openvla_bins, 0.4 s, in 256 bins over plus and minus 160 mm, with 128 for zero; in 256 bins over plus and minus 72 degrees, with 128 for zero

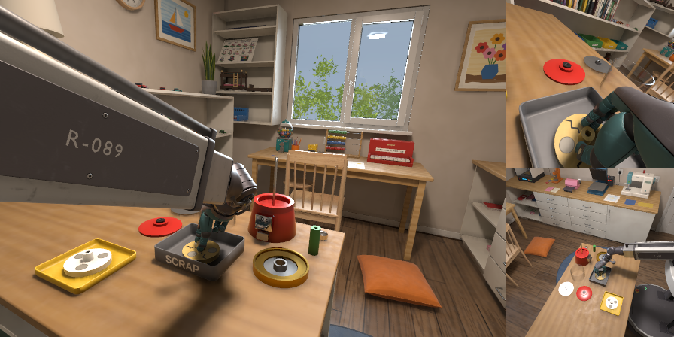R -132 187 656, -33 93 18, -17 -25 95, 24, tips 15 27 122, 23 65 123, 6 67 122, -8 29 65, -17 31 57. Base. Camera 380, 4 -97 -24

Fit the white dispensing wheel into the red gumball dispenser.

127 101 120 128 126 128 98 128 127 128 128 129 128 128 129 128 127 129 133 128 128 135 128 128 128
